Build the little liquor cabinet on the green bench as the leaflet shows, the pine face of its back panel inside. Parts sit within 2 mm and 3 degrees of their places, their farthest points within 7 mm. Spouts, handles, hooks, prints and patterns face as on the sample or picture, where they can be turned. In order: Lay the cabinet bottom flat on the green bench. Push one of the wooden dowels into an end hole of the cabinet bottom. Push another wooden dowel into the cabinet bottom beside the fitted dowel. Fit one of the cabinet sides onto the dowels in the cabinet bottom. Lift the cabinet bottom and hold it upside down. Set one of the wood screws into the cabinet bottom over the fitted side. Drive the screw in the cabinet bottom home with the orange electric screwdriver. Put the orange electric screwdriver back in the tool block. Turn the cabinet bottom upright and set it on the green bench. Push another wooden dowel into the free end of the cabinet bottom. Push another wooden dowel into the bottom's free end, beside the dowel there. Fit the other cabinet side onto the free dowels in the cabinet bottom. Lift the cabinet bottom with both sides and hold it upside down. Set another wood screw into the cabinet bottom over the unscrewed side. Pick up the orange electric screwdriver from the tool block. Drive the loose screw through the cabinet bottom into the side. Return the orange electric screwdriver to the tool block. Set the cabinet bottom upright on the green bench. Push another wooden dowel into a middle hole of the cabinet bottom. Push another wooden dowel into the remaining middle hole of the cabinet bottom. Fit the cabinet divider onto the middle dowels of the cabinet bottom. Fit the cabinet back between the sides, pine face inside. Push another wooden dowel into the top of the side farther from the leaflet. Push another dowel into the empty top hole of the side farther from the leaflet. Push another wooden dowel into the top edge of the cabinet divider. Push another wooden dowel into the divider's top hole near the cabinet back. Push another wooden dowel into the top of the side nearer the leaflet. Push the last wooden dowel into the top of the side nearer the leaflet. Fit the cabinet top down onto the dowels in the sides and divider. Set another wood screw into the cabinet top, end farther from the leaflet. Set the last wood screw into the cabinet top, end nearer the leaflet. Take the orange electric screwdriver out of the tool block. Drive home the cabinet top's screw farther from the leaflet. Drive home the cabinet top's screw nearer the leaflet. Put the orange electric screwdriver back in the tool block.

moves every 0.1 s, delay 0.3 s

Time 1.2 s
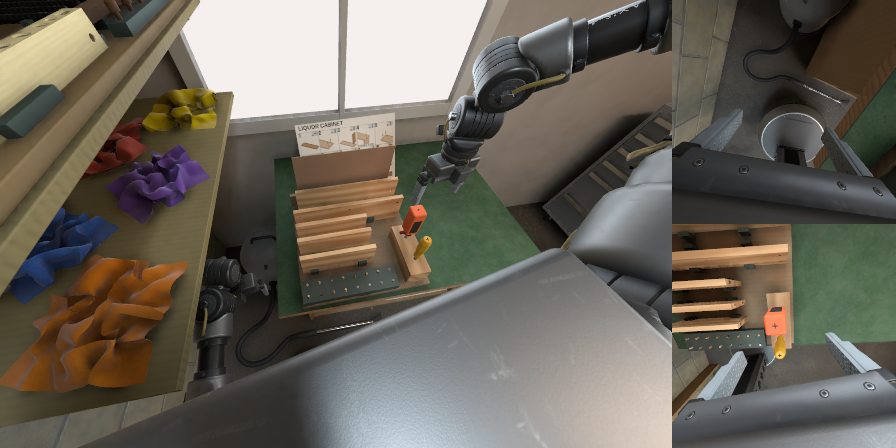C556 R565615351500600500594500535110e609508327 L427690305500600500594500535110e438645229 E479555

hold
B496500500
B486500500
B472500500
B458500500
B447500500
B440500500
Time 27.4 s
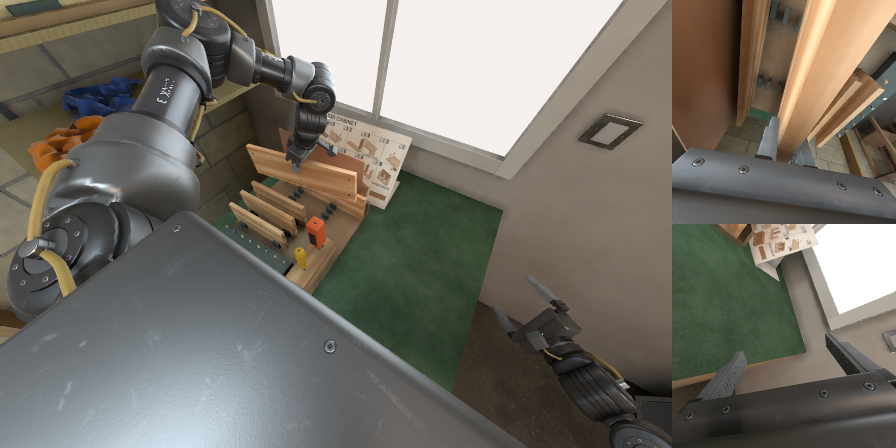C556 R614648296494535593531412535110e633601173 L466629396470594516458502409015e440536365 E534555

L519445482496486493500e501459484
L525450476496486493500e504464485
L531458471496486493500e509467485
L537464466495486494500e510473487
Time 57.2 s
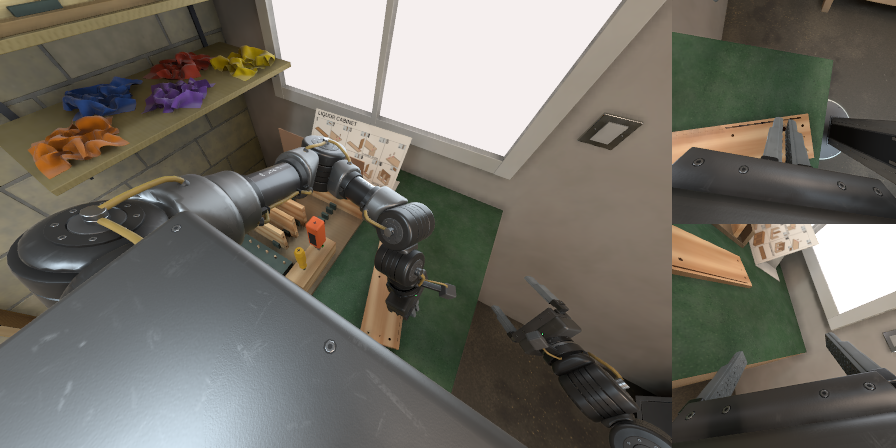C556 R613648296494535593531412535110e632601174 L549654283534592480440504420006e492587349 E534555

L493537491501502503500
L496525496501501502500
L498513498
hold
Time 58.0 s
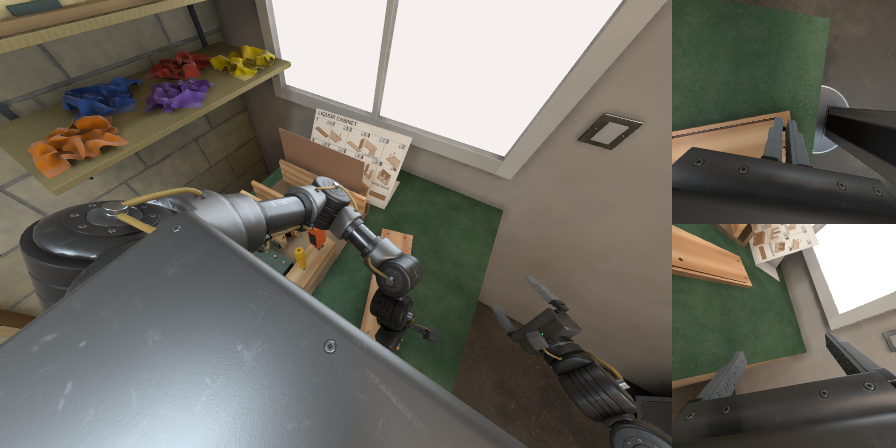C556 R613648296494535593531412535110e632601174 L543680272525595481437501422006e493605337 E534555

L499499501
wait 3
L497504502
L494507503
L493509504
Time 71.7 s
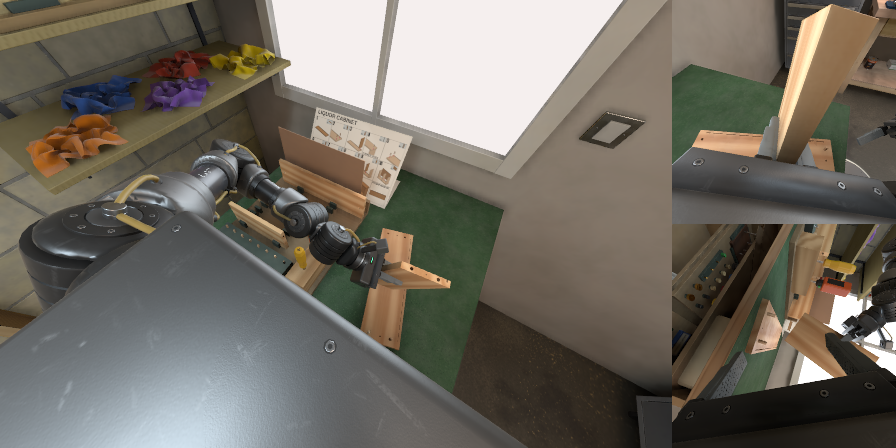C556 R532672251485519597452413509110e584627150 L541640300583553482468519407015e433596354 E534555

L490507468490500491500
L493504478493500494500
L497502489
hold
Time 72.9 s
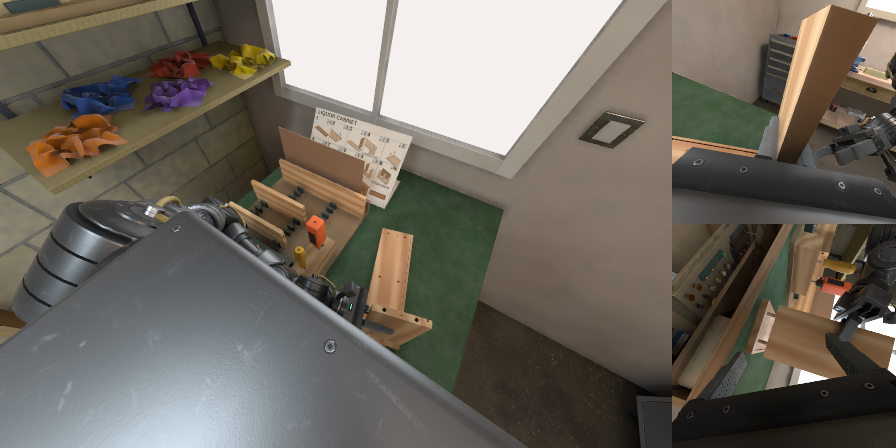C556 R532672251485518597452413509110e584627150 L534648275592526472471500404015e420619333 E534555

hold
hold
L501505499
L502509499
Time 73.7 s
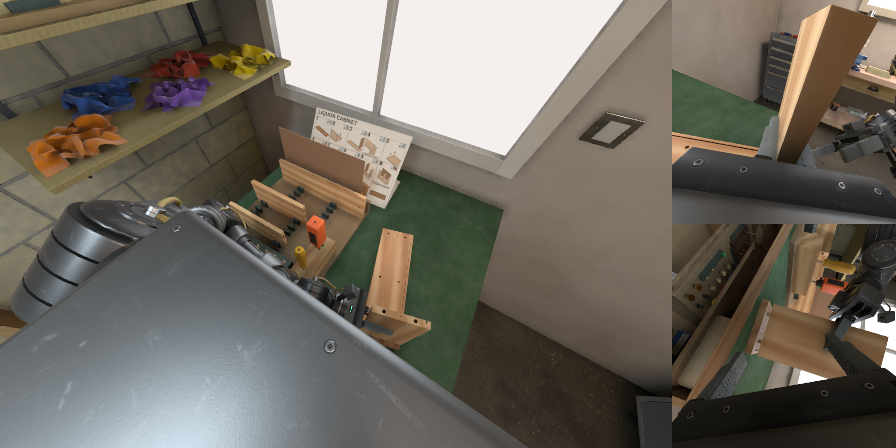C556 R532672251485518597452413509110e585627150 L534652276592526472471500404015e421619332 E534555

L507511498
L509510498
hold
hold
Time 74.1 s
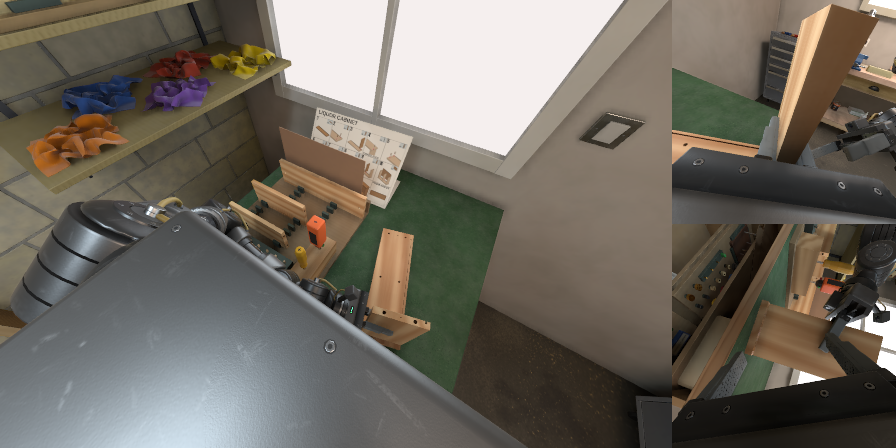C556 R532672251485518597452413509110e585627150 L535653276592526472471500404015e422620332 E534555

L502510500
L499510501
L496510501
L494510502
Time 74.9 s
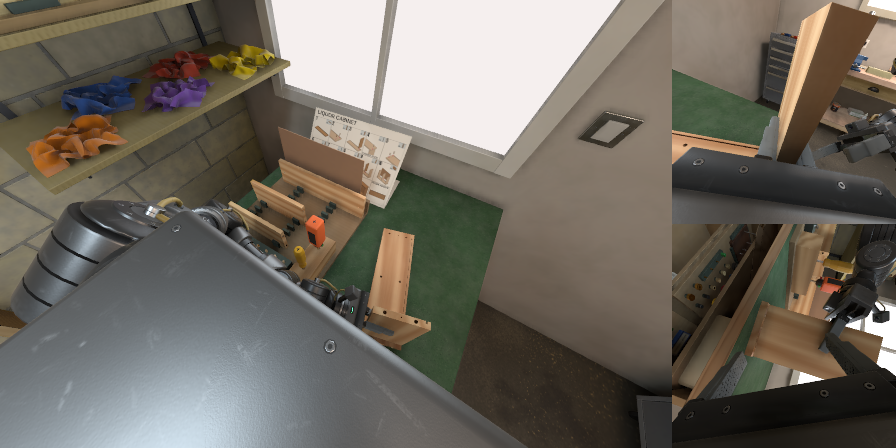C556 R531672252485518597452413509110e584627150 L535653276593525472471500404015e421620332 E534555

L504512499
L505511499
L505511499
hold
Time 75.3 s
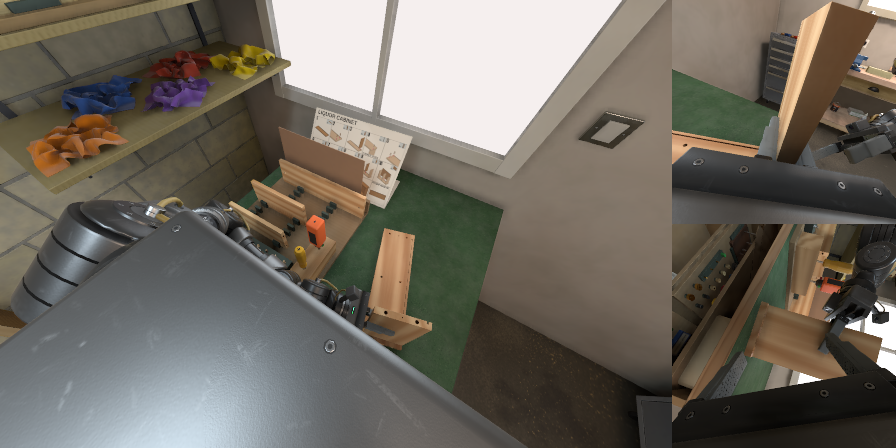C556 R532672251485518597452413509110e585627150 L536653276593525472471500404015e423621332 E534555

L502511500
L499511501
L496511501
L494511502
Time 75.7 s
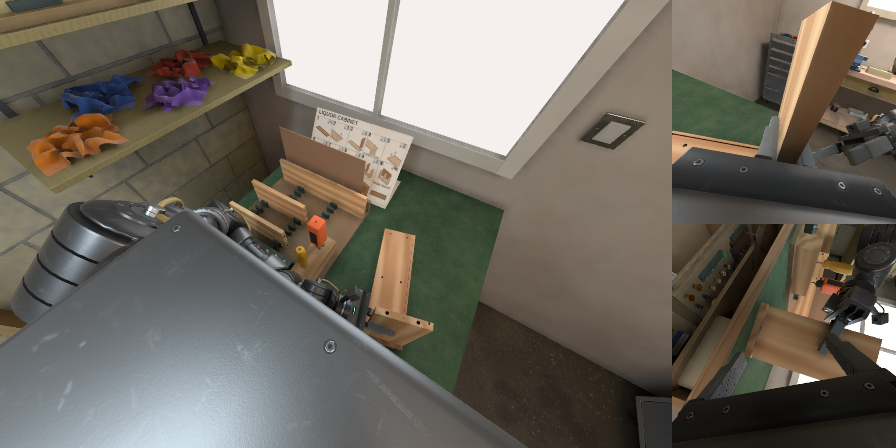C556 R532672251485518597452413509110e585627150 L536653275593525472471500404015e424621332 E534555

hold
L494510502
L494506502
L494501501
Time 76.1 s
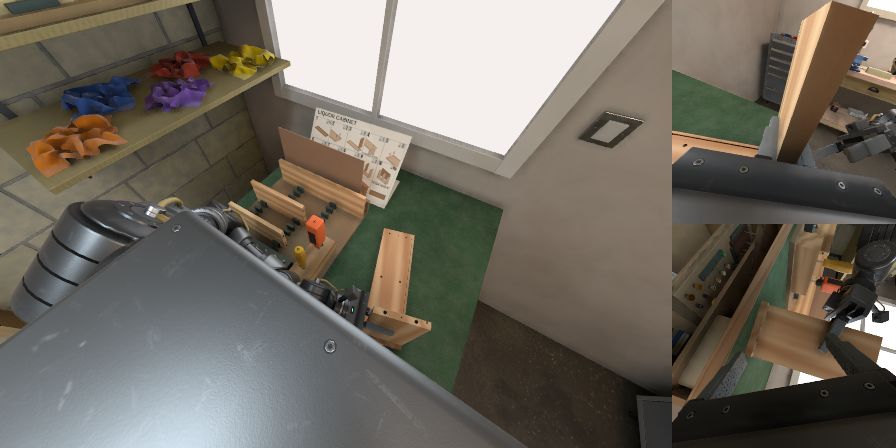C556 R531672252485518597452413509110e584627150 L535653276593525472471500404015e421620332 E534555

L495500501
hold
hold
hold
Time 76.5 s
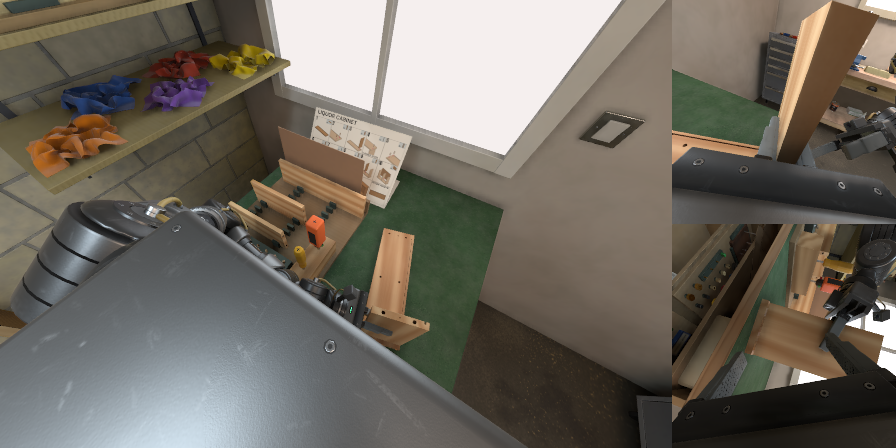C556 R531672251485518597452413509110e584627150 L534653276592525471470500405015e421620332 E534555

hold
L500500500
R502501499498499500460 L498499501499499499500
R507501497495499499460 L494498502498499496500
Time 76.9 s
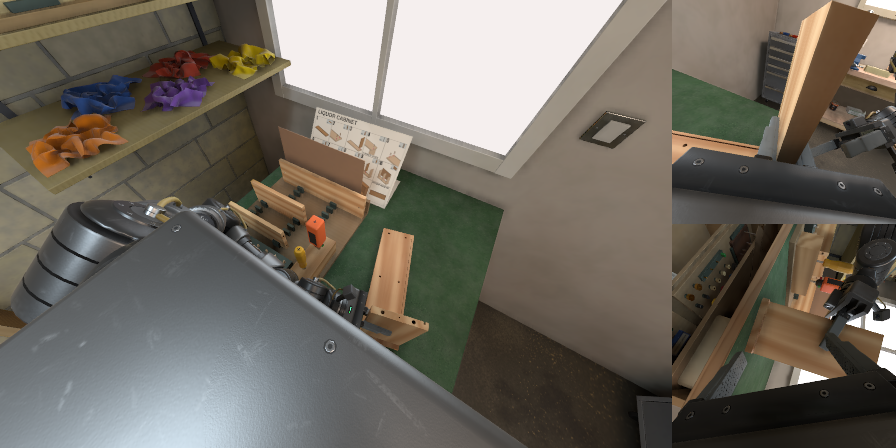C556 R532672251485518597452413509110e584627150 L534653276592526471470500405015e420619332 E534555

R513502495490498498460 L489496503498499493500
R519503493486496497460 L486495504497499490500
R523503492483495496460 L485495505496499489500
R524503492482494496460 L484496505496499489500
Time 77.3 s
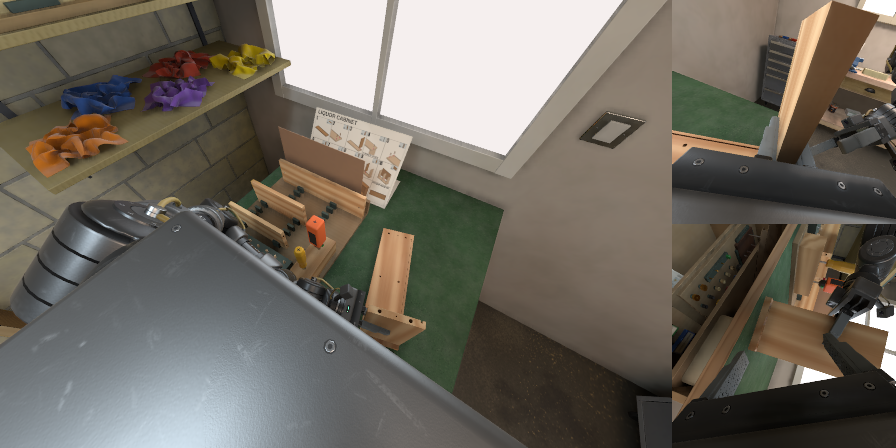C556 R533672251484523596451414513098e586626149 L532653276593522471470500405015e419619332 E534555

R525503493482494497500 L484497505496499489500
R527502493482493497500 L484498505496499489500
R527501494482493497500 L484498505496499490500e493500495
R529500495482492498500 L484499505496499490500
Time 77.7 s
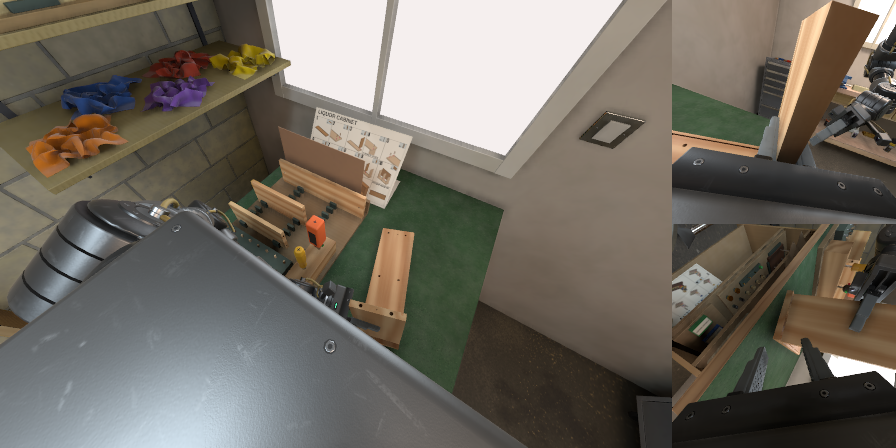C556 R543673247479546586445421529040e598619148 L526651278595505470470500405015e413618330 E534555

R529499498483491499500 L486500505497499491500
R530498501483491499500 L489500504497499493500
R530496506483490501500 L493500503498499496500
R531495511484489502500
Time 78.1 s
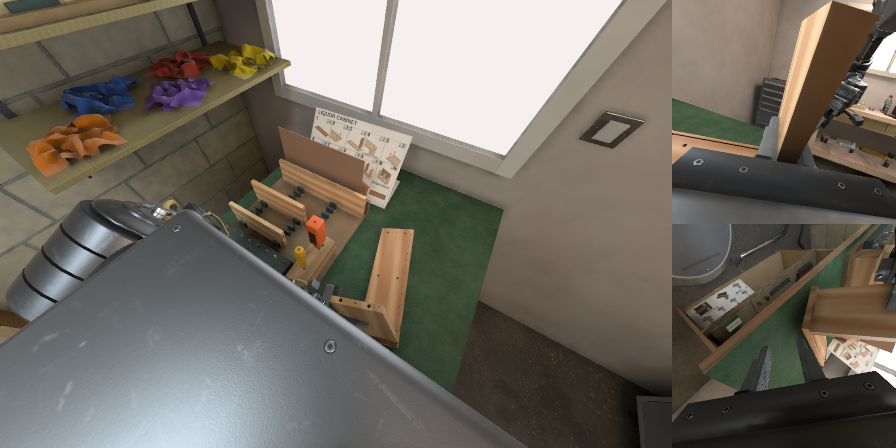C556 R554673245473567569439432541036e615609153 L519650280595489470470500405015e409618327 E534555

R530494517485488504500
R527493524485487506500
R521491533488487509500
R514490543491487511500
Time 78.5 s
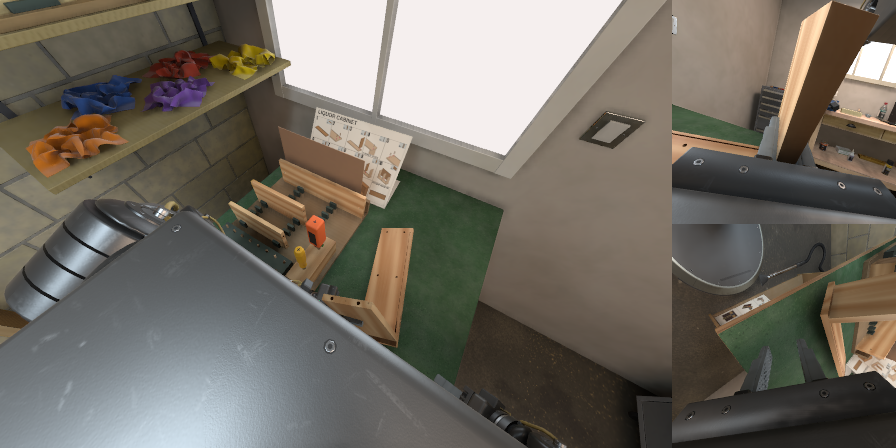C556 R566671248464580549433442546036e632598167 L517650281594483470470500405015e408619326 E534555

R504491550497490513500
R497492556503494512500e499509546
R490496556509499511500
R485499554514502510500
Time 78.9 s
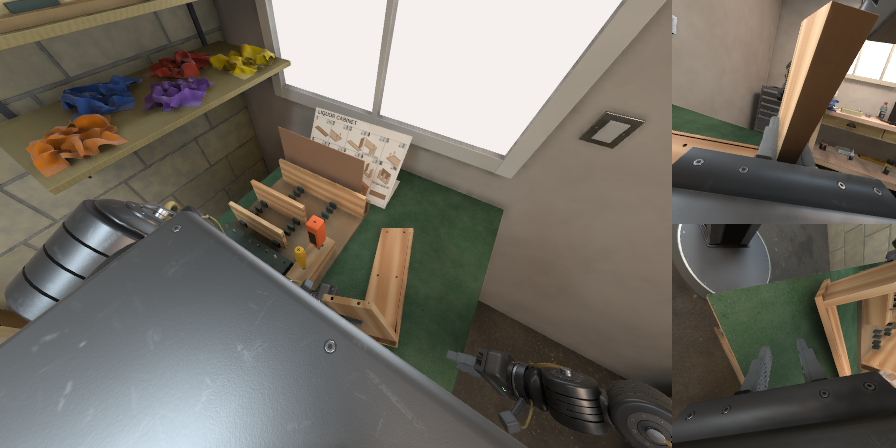C556 R574668263447580529433440543036e640594187 L517650281594483470470500405015e408619326 E534555

R481504547516505510500
R478509541517506510500
R477513532516506509500
R476516524516505509500
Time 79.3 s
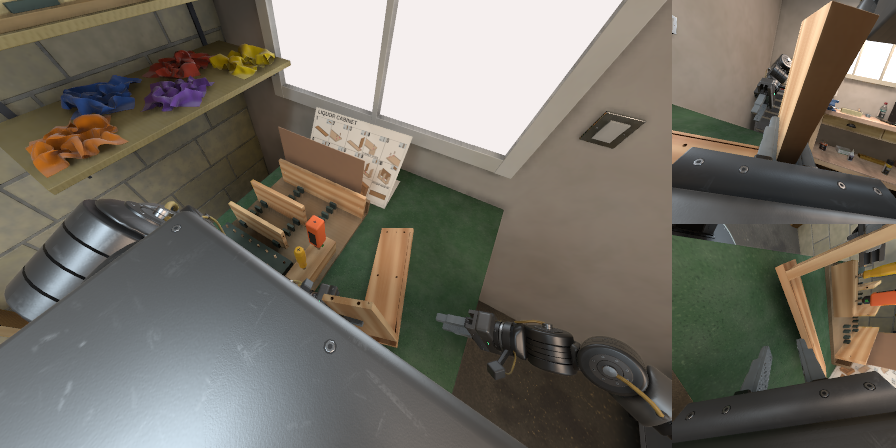C556 R570667285435566539443425532036e637600202 L517650281594483470470500405015e408619326 E534555

R479515516514504508500
R485512509510503506500
R491508505506503503500
R496504502503502501500
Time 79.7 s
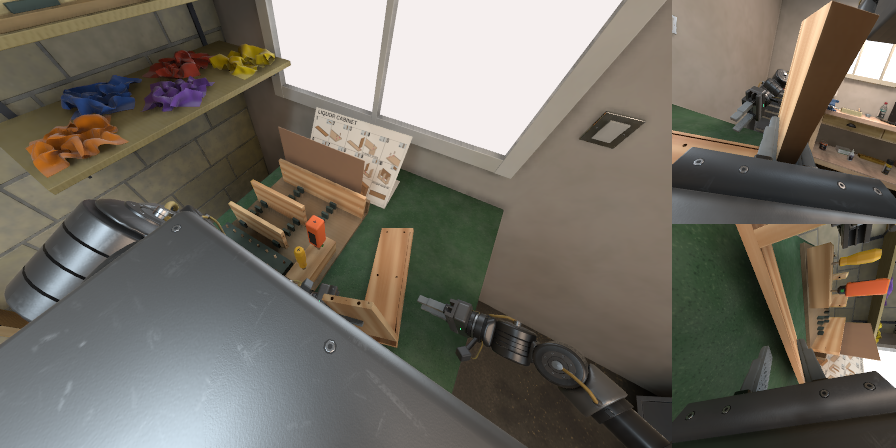C556 R561672297431546555456412518036e628613204 L517650281594483470470500405015e408619326 E534555

hold
hold
R494505504500500501500
R488508508
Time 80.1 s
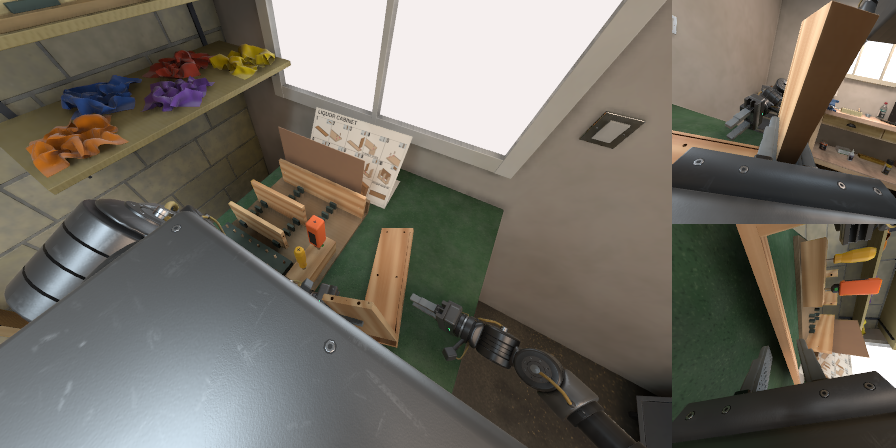C556 R558674300431539561460409512036e623618203 L517650281594483470470500405015e408619326 E534555

R483510512500500501500
R483509514
R483509515
R484509514
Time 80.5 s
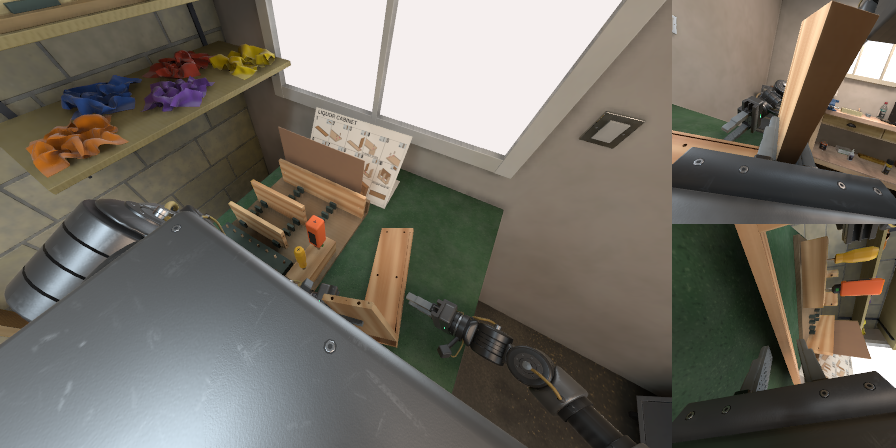C556 R555677302430538561461409512036e621620205 L517650281594483470470500405015e408619326 E534555

R484509514
R483508514
R485507513
R488507510
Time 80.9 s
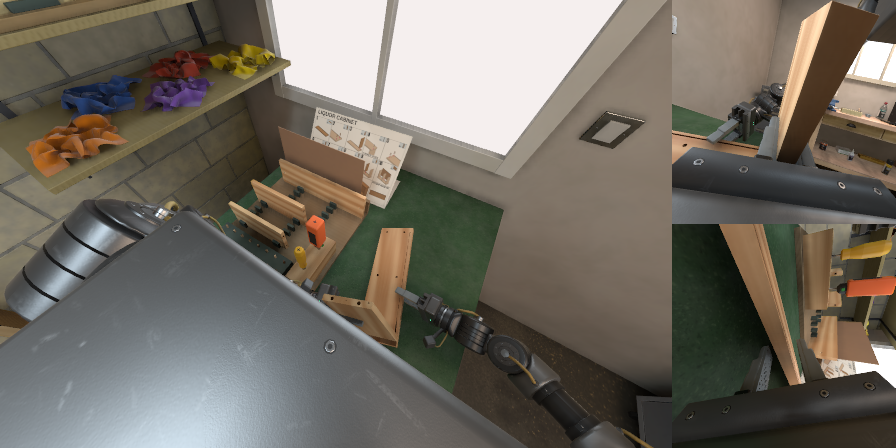C556 R548680307430538561461409512036e616624211 L517650281594483470470500405015e408619326 E534555

R493504506
hold
hold
R500500500500500500464
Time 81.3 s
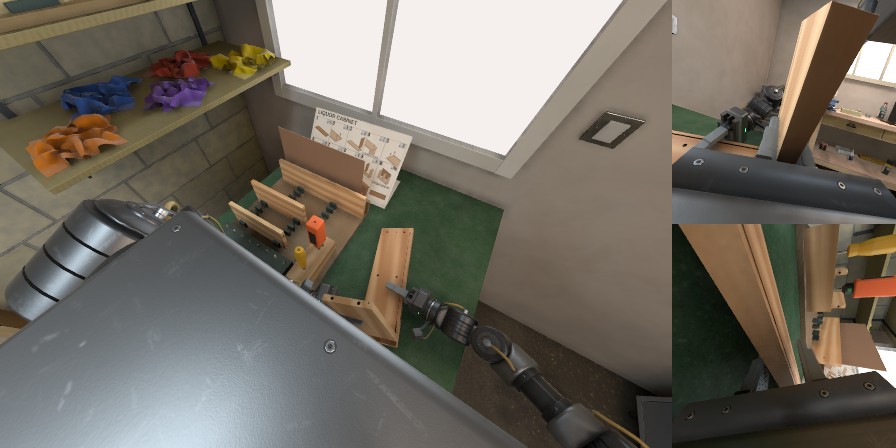C556 R542684312430538561461409512036e611627217 L517650281594483470470500405015e408619326 E534555

hold
hold
hold
hold
hold
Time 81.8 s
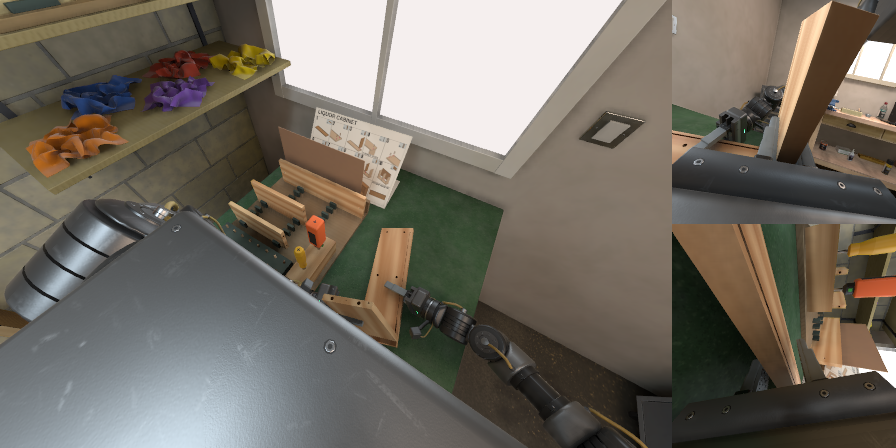C556 R542684313430538561461409512032e610627218 L517650281594483470470500405015e408619326 E534555

L499501501500499499521
hold
hold
hold
hold
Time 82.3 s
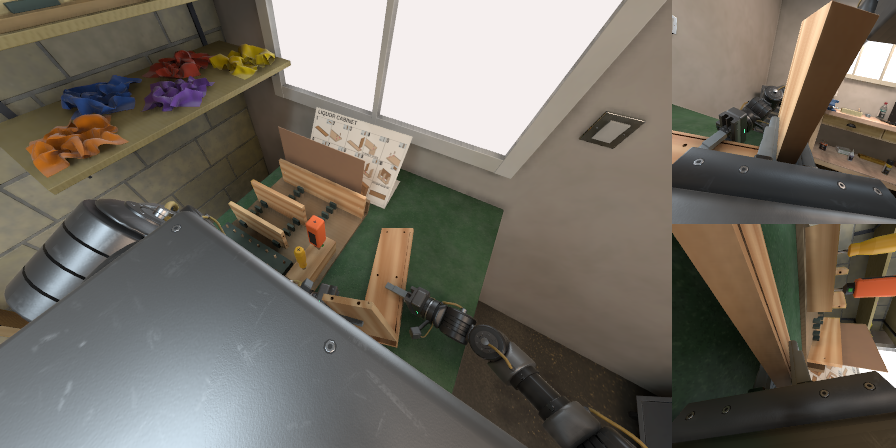C556 R542684313430538561461409512015e610627218 L517650281594483470470500405015e408619326 E534555

hold
L498500500
L489502503
L478504506
L465506510
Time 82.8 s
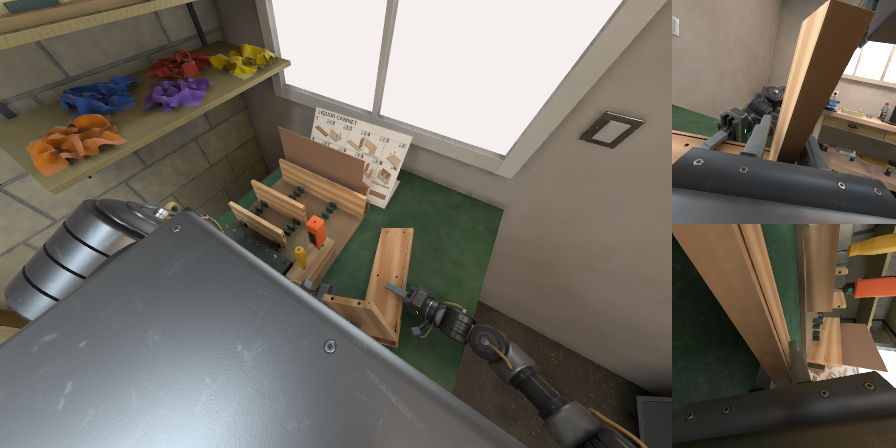C556 R542684313430538561461409512015e610627218 L517650281594483471471500404036e408619325 E534555

L458507512
L463507511
R500498500 L474505508
R500489500 L488502504
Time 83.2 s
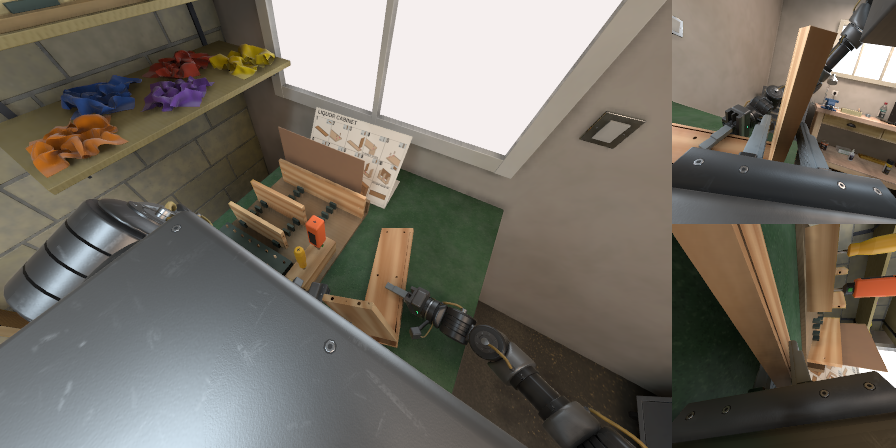C556 R542684313430538561461409512015e610627218 L509652283594483471471500404036e402616325 E534555

R500477500499500500500 L496501501
R500465499495500503500
R499460497490499507500 L499499499500500501486
R499460497487500510500 L495498496502500503500
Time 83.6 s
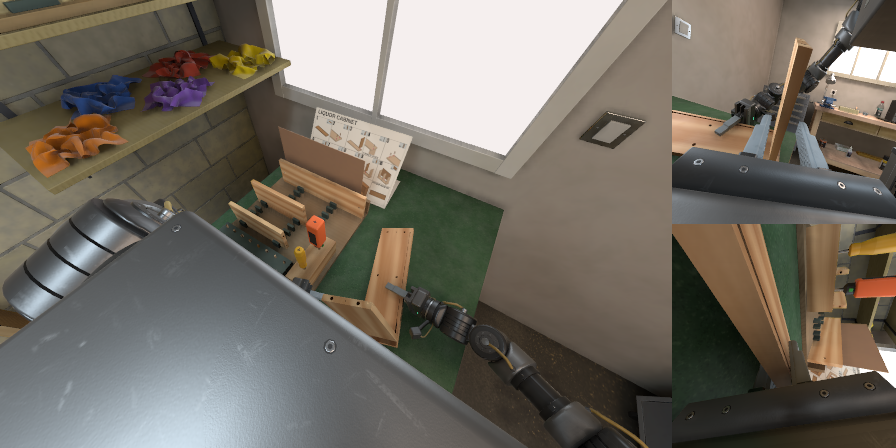C556 R542683312431539561460409513015e611627217 L497654287594483471471500404036e396611324 E534555

R499462497486500511500 L490498492505501506500
R499465496485501511500 L482497488507501510500
R499465496485501511500 L476496486509501513500
R498467495485501510500 L472496486511502514500e479466509
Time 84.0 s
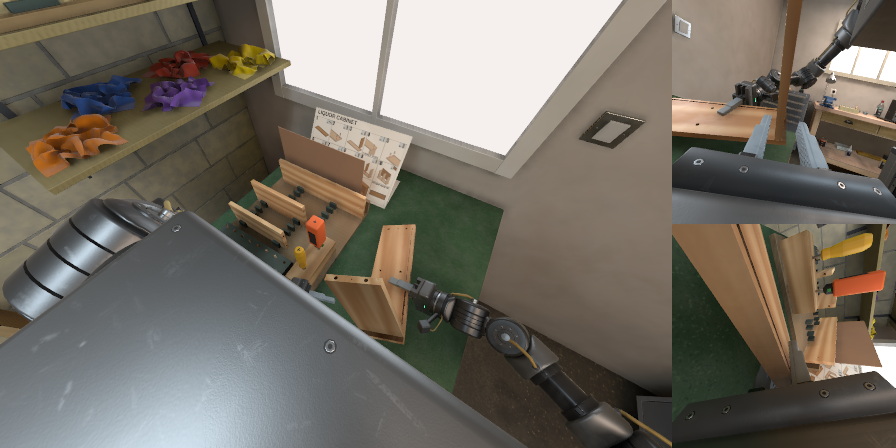C556 R542668312428542555466409525015e617622218 L496654286594484471471500404035e395610325 E534555

R499467496486502510500 L470496488512503514500e480464508
R499468496485502510500 L468497492512503515500
R499470496485502511500 L467498496511503515500
R499471496485503510500 L466500500511504515500
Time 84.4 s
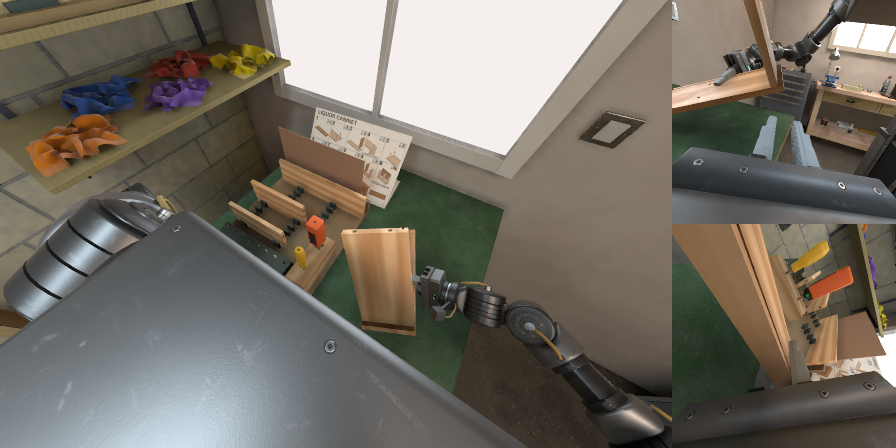C556 R541655310423543547480414546015e621617221 L488652281595504469469507405022e387599328 E534555

R499473496485503509500 L466501505511504515500
R499473497485503509500 L467503511511505515500
R499476497485503510500 L469506516510506515500
R500478497485504509500e505492504 L473508521510506515500
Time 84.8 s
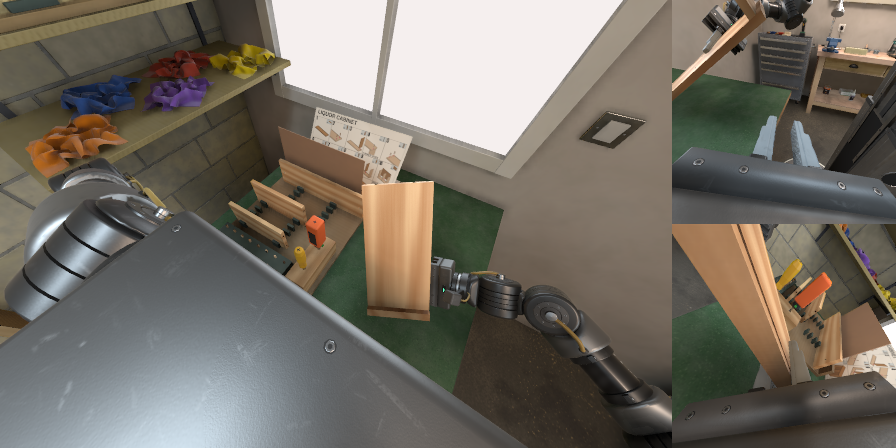C556 R541643308419542540494425566015e624613224 L474651279590529467462515409022e378583328 E534555

R500480496485504508500e505492503 L476510524509506515500
R500481496485504508500e504493503 L480512526509506515500
R499483496485504508500e502496502 L483514528509507515500
R499485497485505508500e502497502 L486515529509508515500
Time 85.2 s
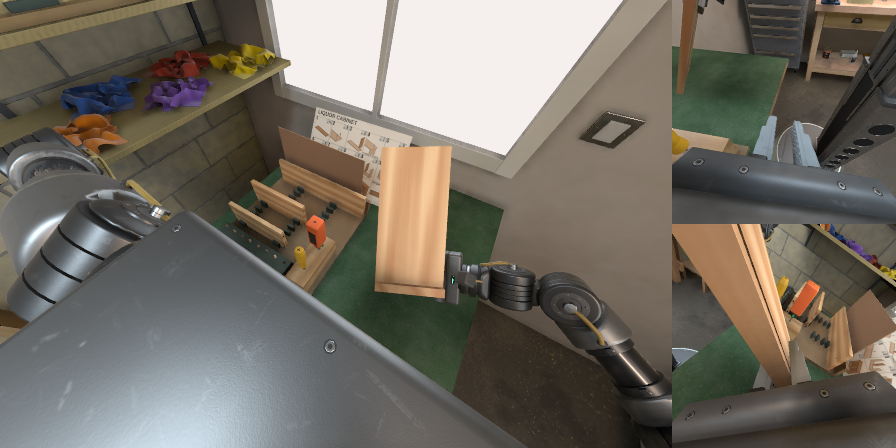C556 R541633307416541535506443582015e626609227 L461654285579552467452519415022e373567328 E534555

R499486497485505507500 L489516531509508515500
R500489497485505507500 L492517531508508515500
R500491497486504507500 L494517530507508516500
R500493496485504507500 L496518530507509516500
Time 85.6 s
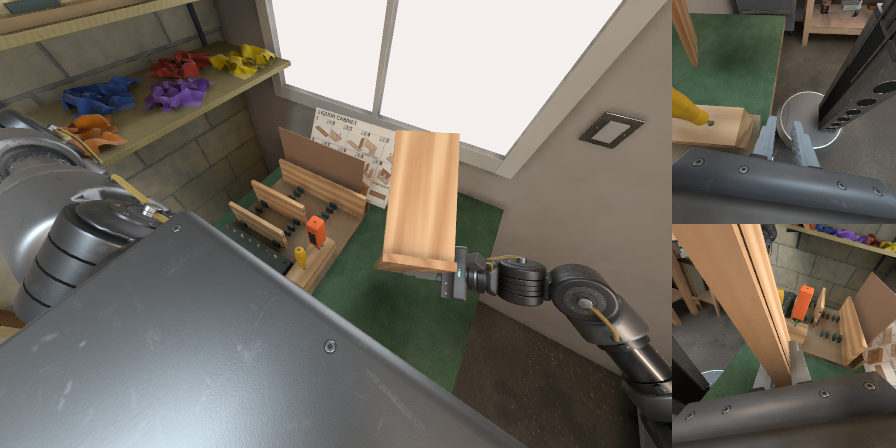C556 R540627306413539531517465592015e627607229 L454659297562571468440518422022e372560328 E534555

R500494496484504506500 L498518530507509516500
R499496497485503506500 L500518528506509515500
R499497496485502505500 L501516526505508514500
R500498496485501505500 L502512519504506511500
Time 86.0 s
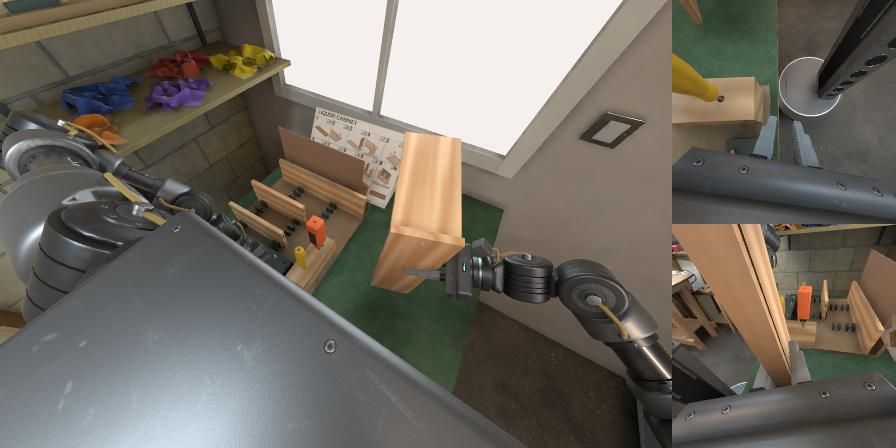C556 R540623304412538527526490596015e628606229 L451666310542586471428512432022e376564332 E534555

R500497495485500505500 L501508512503504507500
R499498495485500506500 L500504506501502504500
R499498495485500506500
R499498495484500506500
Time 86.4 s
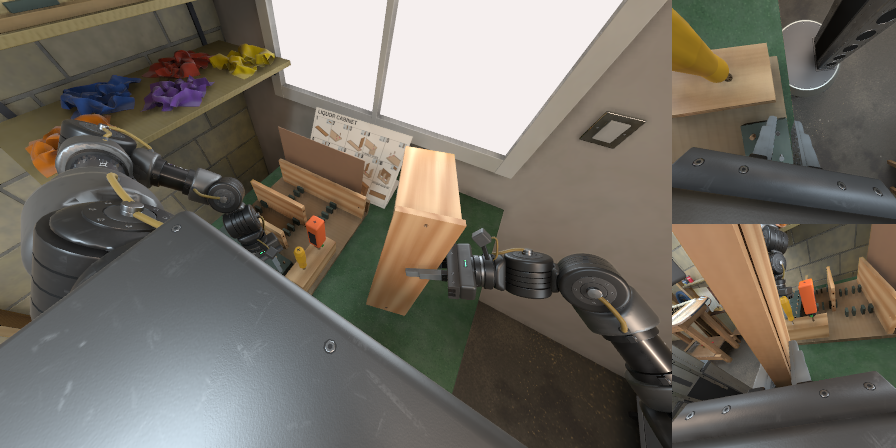C556 R540623303410537521529517594015e627605231 L451673320522594474419502441022e385572340 E534555

R499497495484500505500
R499498496485500505500
R500498496485500505500
R500498496484500506500
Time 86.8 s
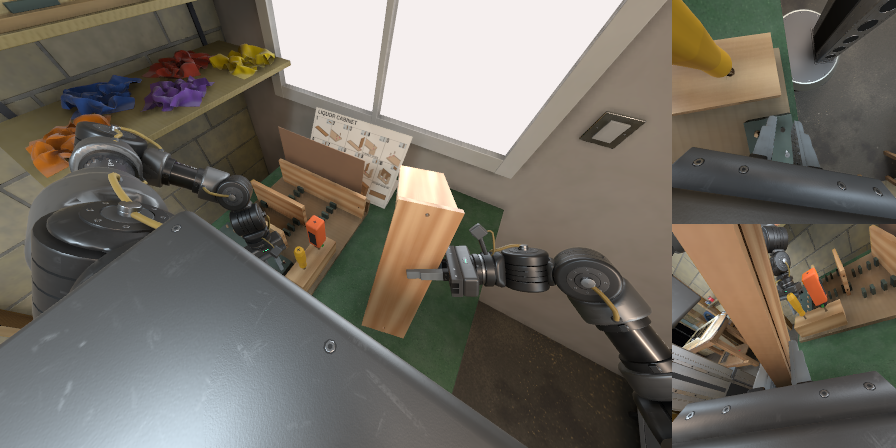C556 R540622301407534512526542587015e626605234 L451674322518595474418500442022e388574342 E534555

R499497495484500506500 L500500499
R499497495484500506500
R500497496484500505500
R500498496484499505500
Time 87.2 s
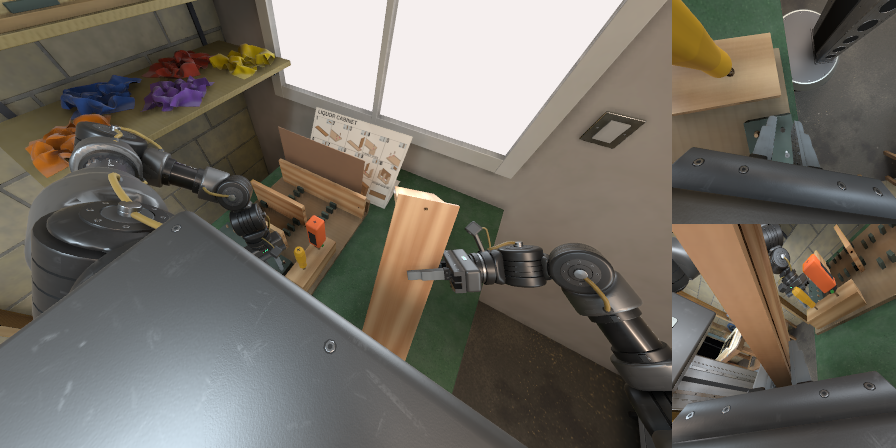C556 R540622299404529504522565573015e625605237 L451674322518595474418500442022e387574342 E534555

R499497496484499506500e498499504
R499497496484500506500e501497502
R499497496484501505500e501499500
R500497496484500505500
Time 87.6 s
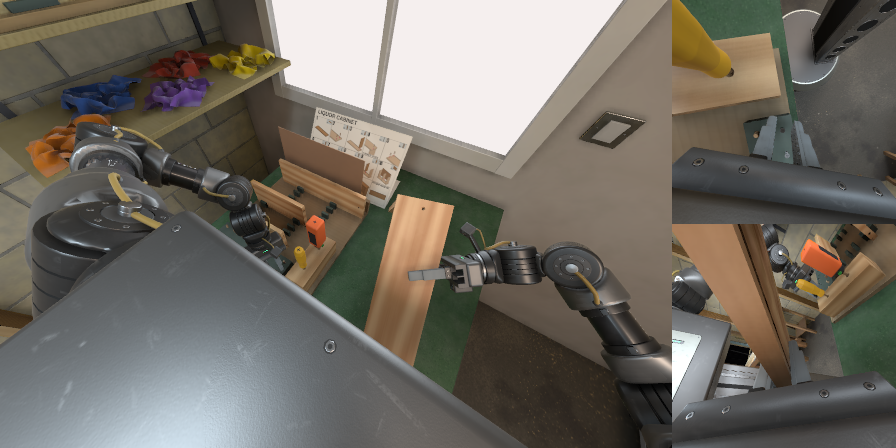C556 R540621298402521497516583554015e623606238 L451674322518595474418500442022e388574342 E534555

R500496496484500506500
R500494497484500506500
R499494497484500506500e498504498
R499497497486500505500e502500498
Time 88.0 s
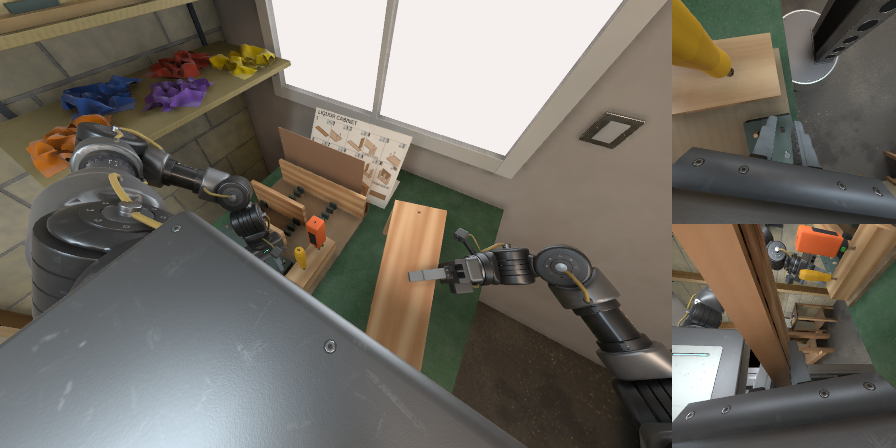C556 R539621296401512493509595530015e622607239 L451674322518595474418500442022e388574342 E534555

R500503497490500504500
R500511498495500502500
R500517499498500501500
R500515500
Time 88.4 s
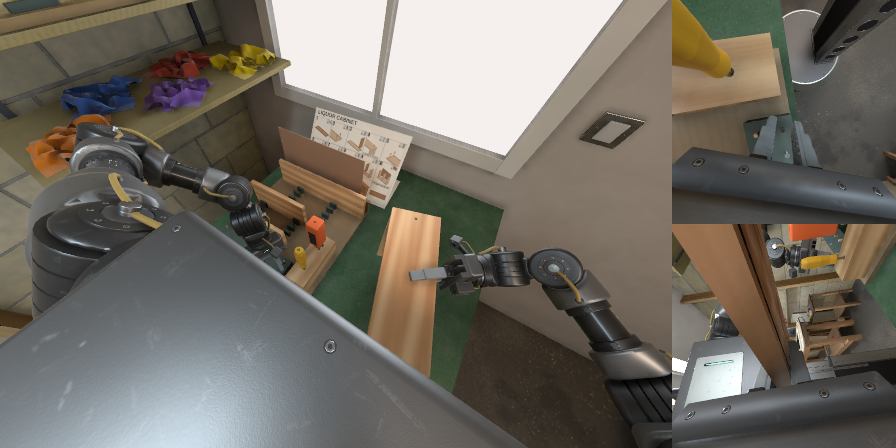C556 R539619295400502491502600506015e621608238 L451674322518595474418500442022e388574342 E534555

R500510500
R499507499
R499506499
hold
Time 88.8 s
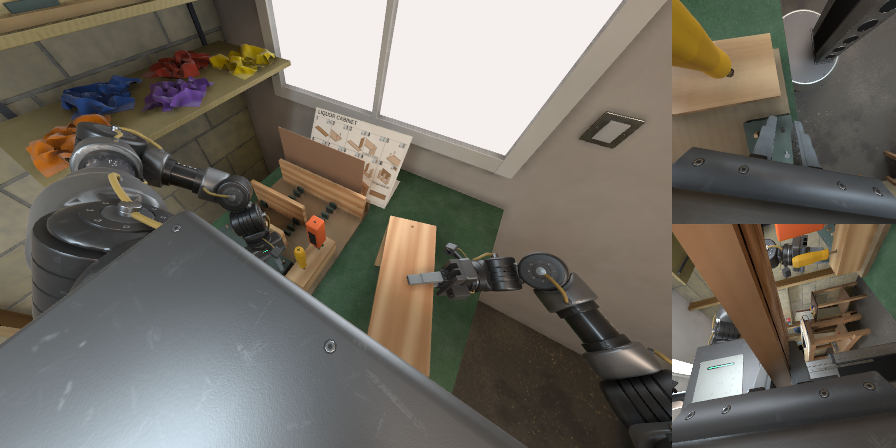C556 R539625295400500491500600500015e620609239 L451674322518595474418500442022e387574342 E534555

hold
hold
L498505502501500500500
L496510504
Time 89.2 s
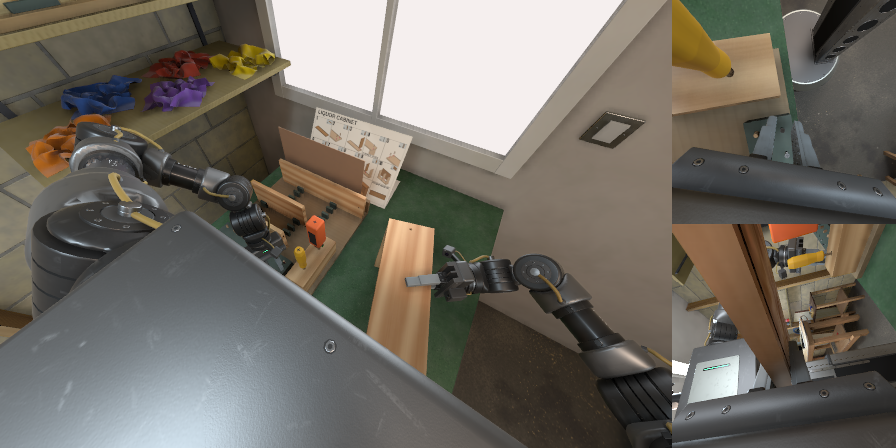C556 R539628295400500491500600501015e620609240 L451674322518595474418500442022e388574342 E534555

L496513503
L498511502
L499507501
R500499500500500501500
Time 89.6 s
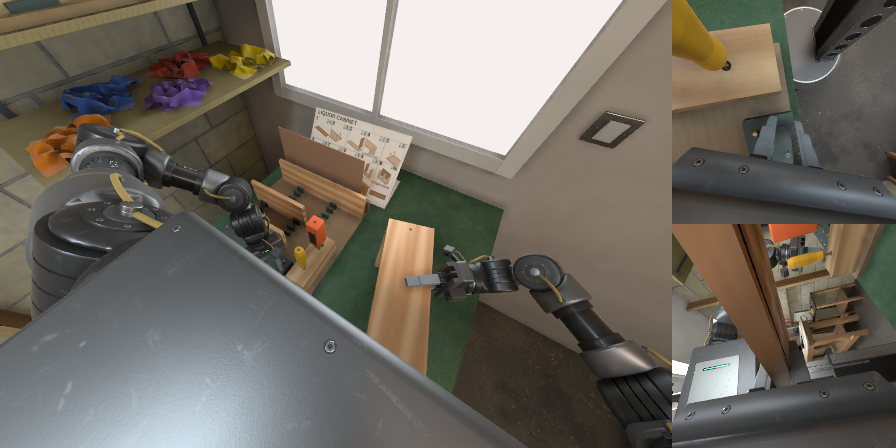C556 R539628295400500491500600501015e620609239 L450676323518595475418500442022e388574342 E534555

L500500499
L500499499500500500478
hold
hold
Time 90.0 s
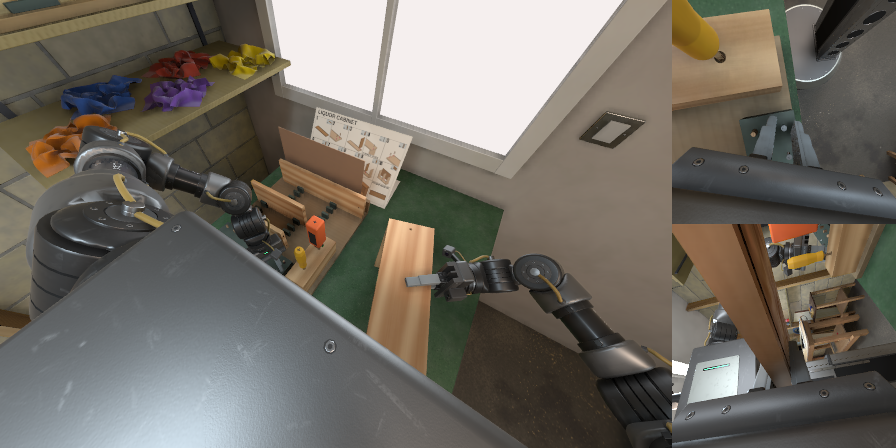C556 R539628295400500491500600501015e620609239 L450679323518595475418500442022e388576341 E534555

hold
hold
hold
L500499500
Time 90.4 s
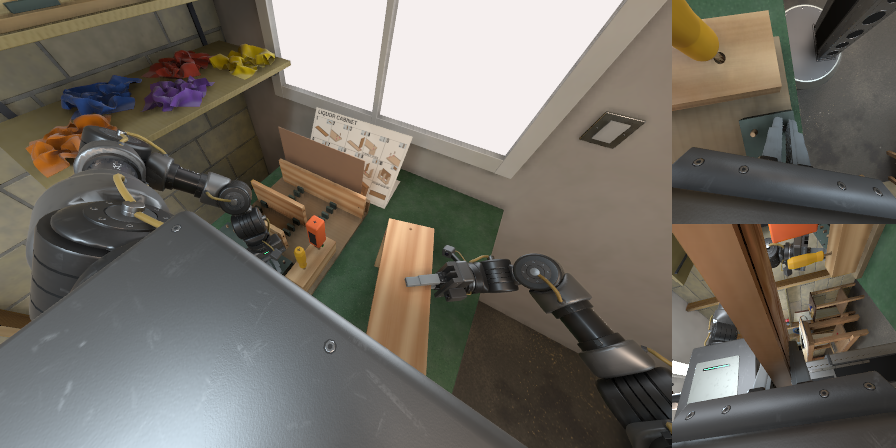C556 R539628295400500491500600501015e620609239 L450679323518595475418500442007e388576341 E534555

L500493500
L500486500
L500480500
L501475499500500499500
L501468499498500497500
L501462499496499495500
